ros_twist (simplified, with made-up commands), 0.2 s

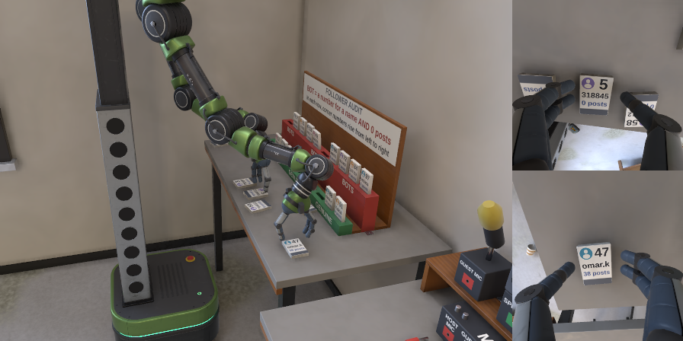R 397 -621 48, 1 1 -100, 100 3 2, 66, tips 0 -42 146, 12 41 147, -12 41 147. L 400 -258 49, 0 0 -100, 9 -100 1, 65, tips 0 42 145, 12 -40 147, -12 -40 147. Base. Camera -63 -1709 824, 26 87 -43, 96 -28 1

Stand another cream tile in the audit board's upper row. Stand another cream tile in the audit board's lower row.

right_twist: {linear: {x: -0.001, y: 0.000, z: -0.004}, angular: {x: 0.02, y: 0.03, z: 0.00}}
right_gripper: {position: 0.066}
right_thumb: {thumb_x: 0.000, thumb_y: 0.000, thumb_z: 0.000}
right_index: {index_x: 0.000, index_y: 0.000, index_z: 0.000}
right_middle: {middle_x: 0.000, middle_y: 0.000, middle_z: 0.000}
left_twist: {linear: {x: 0.001, y: 0.005, z: -0.001}, angular: {x: 0.04, y: -0.01, z: 0.02}}
left_gripper: {position: 0.066}
left_thumb: {thumb_x: 0.000, thumb_y: 0.000, thumb_z: 0.000}
left_index: {index_x: 0.000, index_y: 0.000, index_z: 0.000}
left_middle: {middle_x: 0.000, middle_y: 0.000, middle_z: 0.000}
cmd_vel: {linear: {x: 0.000, y: 0.000}, angular: {z: 0.00}}
